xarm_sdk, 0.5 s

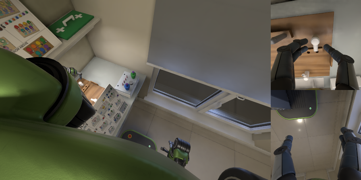R 152 -219 -6, 11 0 -99, 99 0 11, 126, tips 0 -75 146, 12 74 147, -12 74 147. L 352 749 89, 0 0 -100, 98 -21 0, 42, tips 0 30 145, 12 -29 147, -12 -29 147. Base. Head 25 62. Camera 89 30 915, 43 20 -88, 42 -91 0
right.set_servo_cartesian([152.1, -218.7, -6.2, 173.8, 0.1, 90.2])
right.set_gripper_position(850)
right.move_thumb(0.0, -74.9, 145.6)
right.move_index(11.5, 73.7, 146.7)
right.move_middle(-11.5, 73.7, 146.7)
left.set_servo_cartesian([352.2, 748.7, 88.6, -180.0, 0.0, 77.6])
left.set_gripper_position(283)
left.move_thumb(0.0, 29.8, 145.0)
left.move_index(11.5, -29.4, 147.1)
left.move_middle(-11.5, -29.2, 146.8)
base.move(0.0, 0.0, 0.0)
head.move(25.0, 62.0)

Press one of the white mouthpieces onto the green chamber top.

right.set_servo_cartesian([152.2, -218.8, -6.3, 173.9, 0.1, 90.2])
right.move_index(11.5, 73.6, 146.8)
right.move_middle(-11.5, 73.6, 146.8)
left.set_servo_cartesian([351.8, 747.1, 46.6, -180.0, 0.0, 77.6])
left.set_gripper_position(281)
left.move_thumb(0.0, 30.1, 145.1)
left.move_index(11.5, -29.3, 147.2)
left.move_middle(-11.5, -29.5, 146.1)
